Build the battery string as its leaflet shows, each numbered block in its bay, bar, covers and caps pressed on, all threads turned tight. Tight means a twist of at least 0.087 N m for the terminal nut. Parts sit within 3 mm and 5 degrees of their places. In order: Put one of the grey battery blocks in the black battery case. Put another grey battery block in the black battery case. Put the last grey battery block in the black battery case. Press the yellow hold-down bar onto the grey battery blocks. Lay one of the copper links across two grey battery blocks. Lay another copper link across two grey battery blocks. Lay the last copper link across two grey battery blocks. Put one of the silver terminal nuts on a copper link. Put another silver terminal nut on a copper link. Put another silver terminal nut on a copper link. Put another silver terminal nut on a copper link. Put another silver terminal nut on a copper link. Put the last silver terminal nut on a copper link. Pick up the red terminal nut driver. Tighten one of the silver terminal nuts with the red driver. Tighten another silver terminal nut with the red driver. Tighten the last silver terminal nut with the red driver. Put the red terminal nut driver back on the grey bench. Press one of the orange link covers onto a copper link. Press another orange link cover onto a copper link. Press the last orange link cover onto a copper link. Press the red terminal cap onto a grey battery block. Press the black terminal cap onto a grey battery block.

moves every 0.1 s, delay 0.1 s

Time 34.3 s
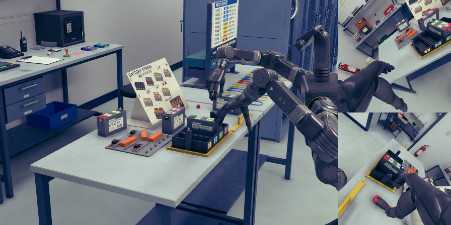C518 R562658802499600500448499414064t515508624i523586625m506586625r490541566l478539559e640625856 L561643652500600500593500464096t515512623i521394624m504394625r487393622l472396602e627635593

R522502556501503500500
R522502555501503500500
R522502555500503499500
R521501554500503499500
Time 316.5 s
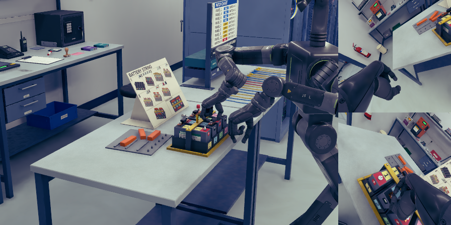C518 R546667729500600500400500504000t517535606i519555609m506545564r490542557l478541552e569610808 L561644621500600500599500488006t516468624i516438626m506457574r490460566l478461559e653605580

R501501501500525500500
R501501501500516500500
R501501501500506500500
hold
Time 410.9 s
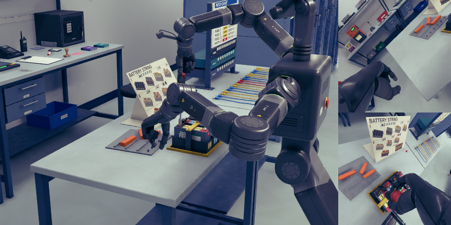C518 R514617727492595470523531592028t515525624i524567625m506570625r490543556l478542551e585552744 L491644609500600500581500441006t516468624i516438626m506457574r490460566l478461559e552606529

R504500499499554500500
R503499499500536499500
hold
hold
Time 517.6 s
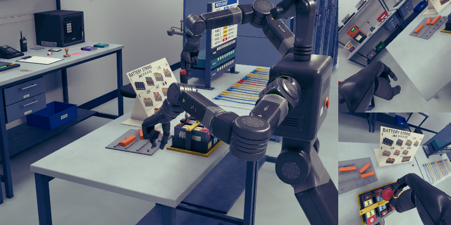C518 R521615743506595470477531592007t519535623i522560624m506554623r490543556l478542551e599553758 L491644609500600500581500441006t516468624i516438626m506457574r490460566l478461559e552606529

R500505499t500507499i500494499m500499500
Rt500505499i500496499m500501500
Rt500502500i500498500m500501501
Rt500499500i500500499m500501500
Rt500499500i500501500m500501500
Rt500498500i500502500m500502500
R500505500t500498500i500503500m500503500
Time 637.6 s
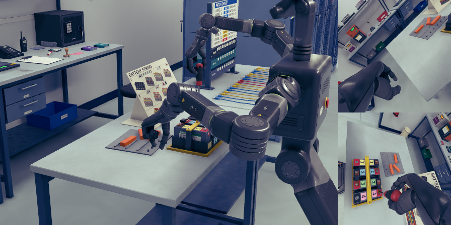C518 R536618772530595508409531474029t516527624i524570625m506570625r490540563l479539556e618576779 L491644609500600500581500441006t516468624i516438626m506457574r490460566l478461559e552606529

R500499503500555500500t501510498i499494499m500492498l500500498e507488497
R501500504500555500500t501509498i500496499m500493498r500500497l500500498
R502500503500555500500t501509498m500494498l500500498e497484493
R502499503500555500500r500501497l500501498
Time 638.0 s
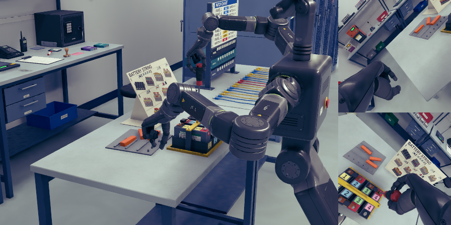C518 R536618772527595484418531548029t515526624i524569625m506569625r491540560l479540554e621571778 L491644609500600500581500441006t516468624i516438626m506457574r490460566l478461559e552606529

R502499503500555500500t501511497l500501498
R503500503500555500500t501509498e487486490
R503500502499555500500t501511497r499501499l500501499
R504499501499556500500t501510498
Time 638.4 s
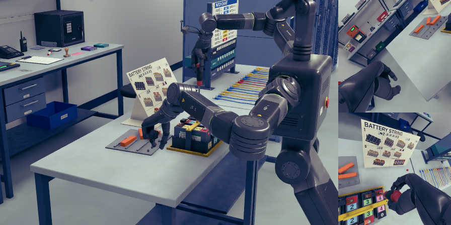C518 R536618773507595470476531592029t516526624i524569625m506569625r491541557l479541551e618565775 L491644609500600500581500441006t516468624i516438626m506457574r490460566l478461559e552606529

R504499500500555499500e482491489
R504500500500555499500r500502499e481491488
R504500500500555500500t501512497i499495499m500493498e482493489
R504500499499555500500t501514497e483497491
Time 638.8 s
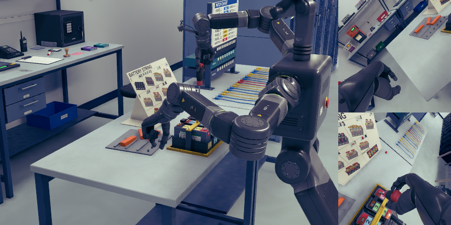C518 R536618773483595474550531581029t516526624i524569625m506569625r490542556l478542551e611561770 L491644609500600500581500441006t516468624i516438626m506457574r490460566l478461559e552606529

R503499498499555500500e484499492
R502499499500543500500m499492498
R501500500500521500500
Rt501511497i499496499m500493498
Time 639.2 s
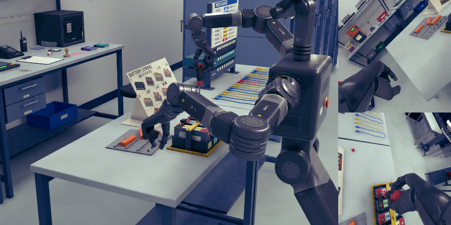C518 R537618773471595490590531532028t516526624i524569625m506570625r490543556l478542551e605560767 L491644609500600500581500441006t516468624i516438626m506457574r490460566l478461559e552606529

Rt501509498i499497499m500494498
hold
R501500501500497500500t501505499i500498500m500497499
R501499501500492500500t500501500i501500500m500500501
R500499502500479501500t500499500i500501500m500501500
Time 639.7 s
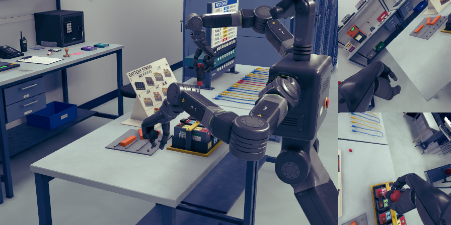C518 R537618773471595490590531532029t516526624i523569625m506569625r490543556l478542551e605560767 L491644609500600500581500441006t516468624i516438626m506457574r490460566l478461559e552606529

R499500503500461501500t499499500i500502500m500502500e511500505
R499500503500450500500t500498500i500502500m500503500
R498499502500446500500t499498500i500503500m500503500
R497499501500445500500t499498500i500501500e518504510
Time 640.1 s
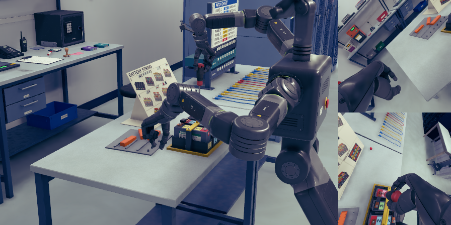C518 R536618773479595477564531570033t516524624i524571625m506572625r490543556l478542551e608560769 L491644609500600500581500441006t516468624i516438626m506457574r490460566l478461559e552606529

R498499501500445500500t499498500r500499502l500499501
R498498500500445500500r500500503l500500503e518507510
R498500499500445501500i500501500r500499503l500499503
R498499498500445501500t500499500r500497504l501497504e515510509
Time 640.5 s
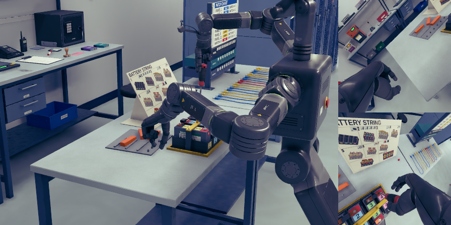C518 R536618773502595469494531595037t515521625i524572625m506574625r490542558l478541552e615563773 L491644609500600500581500441006t516468624i516438626m506457574r490460566l478461559e552606529

R498499498500445500500r500497504l501498504
R499499497500445500500r500498504l501499503
R499500497500445501500l500500502
R500500498500445501500r500500502l500500502e504512506
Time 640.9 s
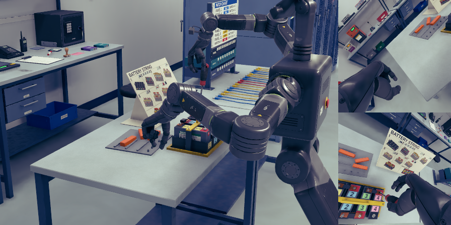C518 R536617772524595479428532562038t515521624i524573625m506574625r490539563l479539557e620568777 L491644609500600500581500441006t516468624i516438626m506457574r490460566l478461559e552606529

R501499498500445501500
R501499497500445500500r500501501
R502500497500445500500r500501501l500500501
R502500497500445500500r500501501e488508499
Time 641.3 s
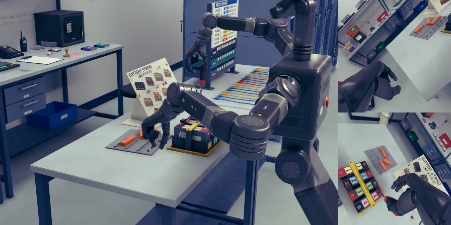C518 R536617772531595502405531492038t515520624i524573625m506574625r490539565l479539559e620574779 L491644609500600500581500441006t516468624i516438626m506457574r490460566l478461559e552606529

R503500498500444501500
R504500499500444501500
R504500500500445500500e481503495
R503500500501457500500
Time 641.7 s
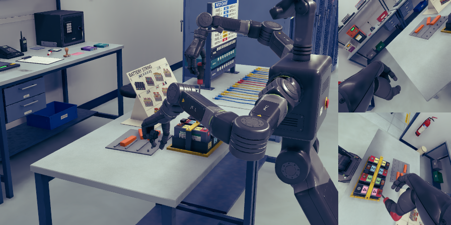C518 R536617771519595524440530426038t515521624i524573625m506574625r490540566l478539560e614578778 L491644609500600500581500441006t516468624i516438626m506457574r490460566l478461559e552606529

R501499500500478500500
hold
R501499500500500500500
hold
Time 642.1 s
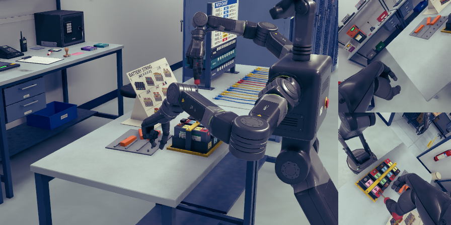C518 R536618771509595529474530408038t516521624i524573625m506574625r490540566l478539560e610578777 L491644609500600500581500441006t516468624i516438626m506457574r490460566l478461559e552606529

R501499501t499499500
hold
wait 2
R501498501
hold
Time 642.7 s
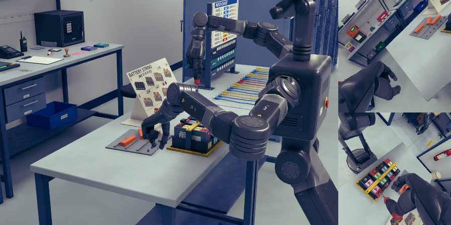C518 R536618772509595529473531409038t515520624i524573625m506574625r490540566l478539560e610578777 L491644609500600500581500441006t516468624i516438626m506457574r490460566l478461559e552606529

hold
hold
Rt499493499i500506500m500505500
Rt499486499i500511500m500511500
Rt499485499
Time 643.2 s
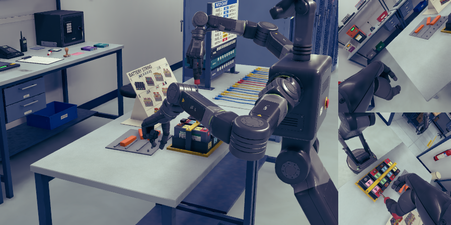C518 R536617772509595529473531409044t515517624i524576625m506576625r490540566l478539560e610578777 L491644609500600500581500441006t516468624i516438626m506457574r490460566l478461559e552606529

Rt499488500
Rt500498500
Rt501503501
hold
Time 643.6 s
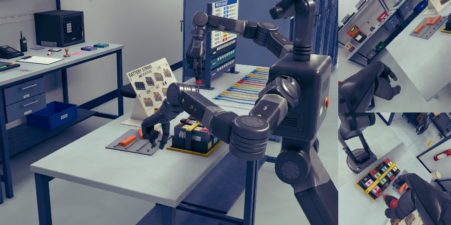C518 R536617772509595529473531409064t514505624i524584625m506584625r490540566l478539560e610578777 L491644609500600500581500441006t516468624i516438626m506457574r490460566l478461559e552606529

Rt501503500
Rt500502500
hold
hold
hold
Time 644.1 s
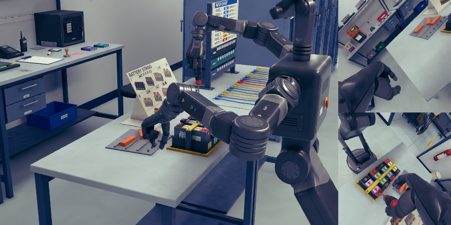C518 R536617772509595529473531409060t515509624i524584625m506585625r490540566l478539560e610578777 L491644609500600500581500441006t516468624i516438626m506457574r490460566l478461559e552606529

hold
R501500499
hold
hold
hold
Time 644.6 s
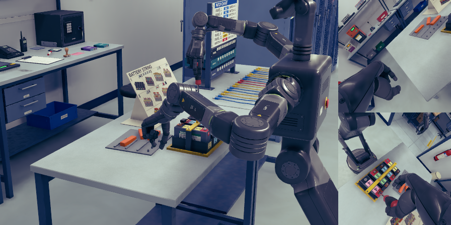C518 R536617771509595530473531409060t515509624i524584625m506585625r490540566l478539560e610578777 L491644609500600500581500441006t516468624i516438626m506457574r490460566l478461559e552606529

R500500506
R498501511
R497501513
R497501511
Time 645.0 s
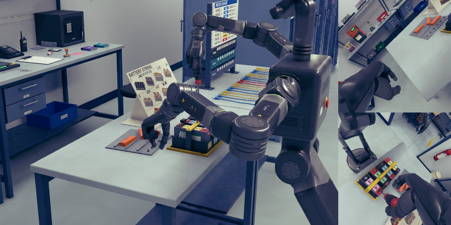C518 R536618774509595529473531409060t515509624i524584625m506585625r490540566l478539560e609578777 L491644609500600500581500441006t516468624i516438626m506457574r490460566l478461559e552606529

R498500507
hold
hold
hold
hold
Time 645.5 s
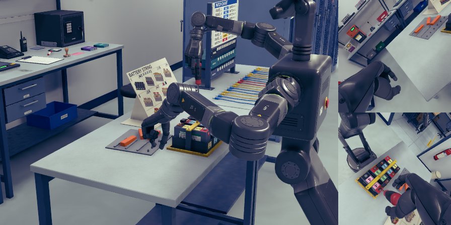C518 R535618777509595529473531409060t515509624i524584625m506585625r490540566l478539560e608578776 L491644609500600500581500441006t516468624i516438626m506457574r490460566l478461559e552606529

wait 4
Rt500505500i500494500m500495500
Rt500511500i500489500m500489500
Rt500512500i500488500m500488500
Rt500511500i500488500m500488500
Rt500510500i500489500m500488500
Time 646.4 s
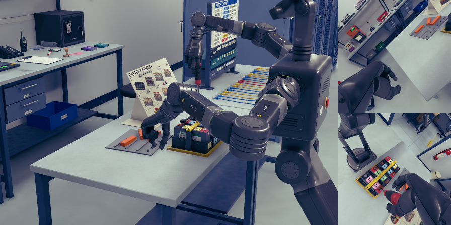C518 R535618777509595529473531409042t515518624i524574625m506575625r490540566l478539560e608578777 L491644609500600500581500441006t516468624i516438626m506457574r490460566l478461559e552606529

Rt500509500i500490500m500489500
Rt500502499i500502500m500499499
Rt500506498i499503499m500499497r500500497l501500498
hold
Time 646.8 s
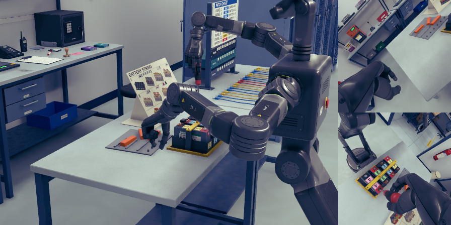C518 R535618776509595529473530409031t515521625i524566626m506569627r490540566l478539560e608578777 L491644609500600500581500441006t516468624i516438626m506457574r490460566l478461559e552606529

Rt500510498i499495499m500492498r500500497l501500497
Rt500508499r500500497l501500497
Ri500495500
Ri500497500r500500497l500500498
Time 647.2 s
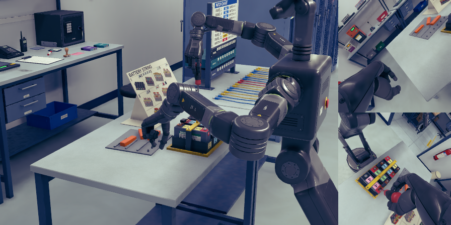C518 R535618777509595529473531409031t515523624i523566625m506570625r490540562l479539556e608578777 L491644609500600500581500441006t516468624i516438626m506457574r490460566l478461559e552606529

R502499499l500501498
R503499496
R504499493r499501498
R504499492l500501499
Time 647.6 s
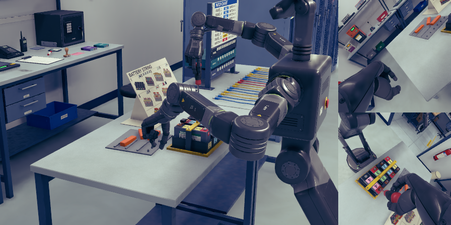C518 R535618776509595529473530409031t515522625i524566625m506570626r491540559l479540554e608578777 L491644609500600500581500441006t516468624i516438626m506457574r490460566l478461559e552606529

R504499492
R504498492
R503498494t500509498r500502499l500501499
R502499497
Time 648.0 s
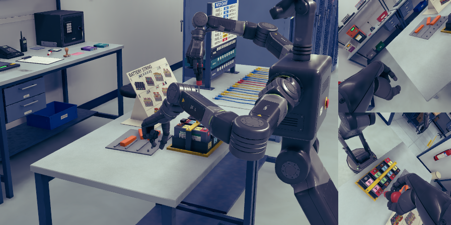C518 R536618772509595530473531409030t515523624i524566625m506569626r490541558l479541553e610578777 L491644609500600500581500441006t516468624i516438626m506457574r490460566l478461559e552606529

R501499499
hold
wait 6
R501499500500505500500t500509498i500497499m500492497
R500499500500514500500t500514497i499494498m500490496
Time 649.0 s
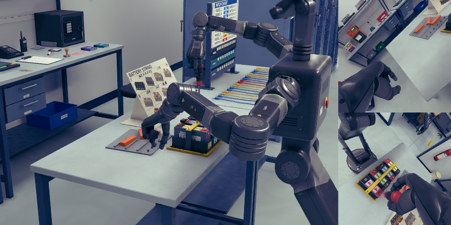C518 R536618771509595530473531409029t515524624i524566625m506570626r490543557l478542552e610578777 L491644609500600500581500441006t516468624i516438626m506457574r490460566l478461559e552606529

R499499501500530500500t500515497m500489496r500500499e511495502
R499499501500546500500l500500499
R499498501500553500500t502515497
R499498502500555500500e517491502
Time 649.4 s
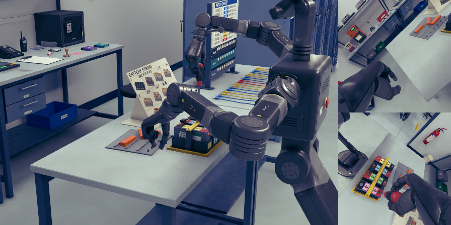C518 R536618771520595524439531427028t514524624i523565625m506570626r490543557l478542552e614577778 L491644609500600500581500441006t516468624i516438626m506457574r490460566l478461559e552606529

R499499503500555500500
R499499503500555500500
R499499502500556501500e508489498
R500499503500556500500
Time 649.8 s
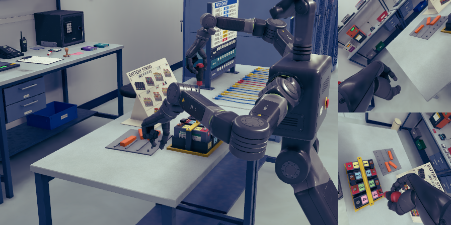C518 R536618772532595502405532492028t515524624i523565625m506570626r490543556l478542551e620574779 L491644609500600500581500441006t516468624i516438626m506457574r490460566l478461559e552606529

R501499503500555500500e500485494
R501499503500555500500
R502499503500556500500
R502499502499555500500e489485490
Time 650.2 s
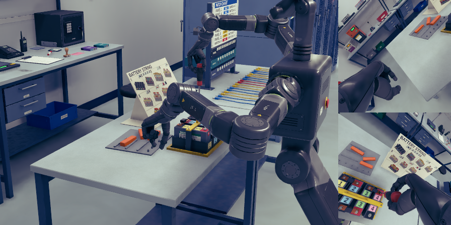C518 R536618772523595479428531563028t515524624i523565625m507570626r490543556l478542551e621568777 L491644609500600500581500441006t516468624i516438626m506457574r490460566l478461559e552606529

R503499502499555500500
R503499502500556500500
R503499501500555499500e482489489
R504499500499555499500
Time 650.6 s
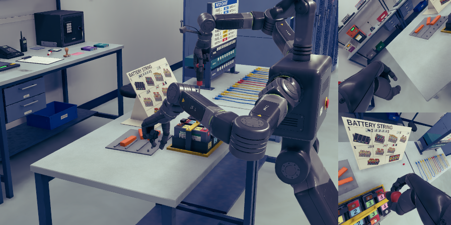C518 R536618772501595469495531595028t515524624i523565625m506570626r490543556l478542551e616563773 L491644609500600500581500441006t516468624i516438626m506457574r490460566l478461559e552606529

R504499500500555500500
R504499500500555500500e483495489
R503499499500555500500e484495489
R503499498499552500500
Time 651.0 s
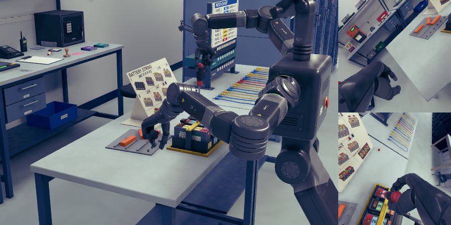C518 R536618773478595478565531570028t515524624i523565625m507570626r490543556l478542551e608560769 L491644609500600500581500441006t516468624i516438626m506457574r490460566l478461559e552606529

R502499499499533500500
R502499501500512500500
hold
hold
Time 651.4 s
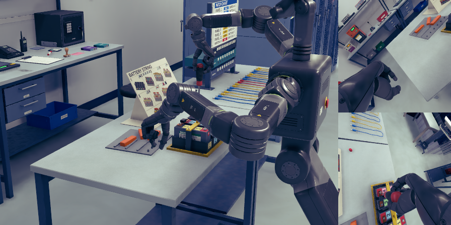C518 R536618773471595490590531530028t515524624i523565625m507570626r490543556l478542551e604560767 L491644609500600500581500441006t516468624i516438626m506457574r490460566l478461559e552606529

R501499500500494500500t501511498i500497499m499491497
R500499501500486500500t500504499i500499500m500497499
R499499502500470501500t500499500i500501500m500501500
R499499503500454501500t500499500i500501500e513500506
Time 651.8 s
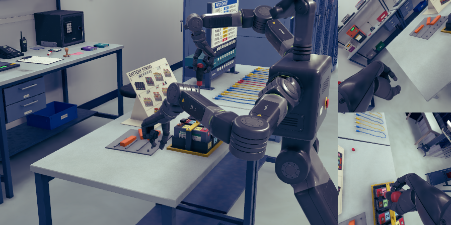C518 R536618772472595488587531538029t515524624i524565625m506570626r490543556l478542551e605560767 L491644609500600500581500441006t516468624i516438626m506457574r490460566l478461559e552606529

R499499503500446500500t500498500i500502500m500502500
R499499502500445500500t500498500i500502500m500502500e516502508
R498499501500445500500t500497500i500503500m500504500
R498499501500446500500i500504500m500503500r500500501l500500501
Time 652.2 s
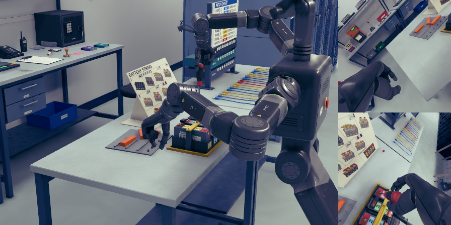C518 R536618773487595471540531586034t515521624i524568625m506572626r490543556l478542551e611561770 L491644609500600500581500441006t516468624i516438626m506457574r490460566l478461559e552606529

R498499500500445500500t500499500i500504500m500501499r500499502l501498503e517510511
R498499500500445501500i500503500m500499499r500498506l501497503
R498498498501445501500t500501500r500499504l500499503
R499499498501445500500l501498503e512511508
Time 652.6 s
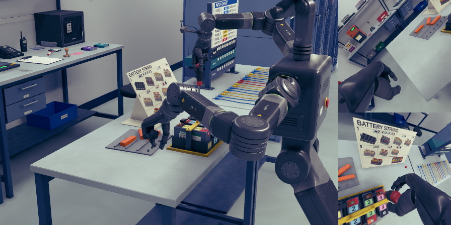C518 R536617773511595470467532589039t515520624i524572625m506574625r490541559l478540554e618565774 L491644609500600500581500441006t516468624i516438626m506457574r490460566l478461559e552606529

R499499497500445500500r500500502l500501504
R500499497500444500500
R500500497500445501500r500500502l500501503e501514506
R501500497500445501500r500500502
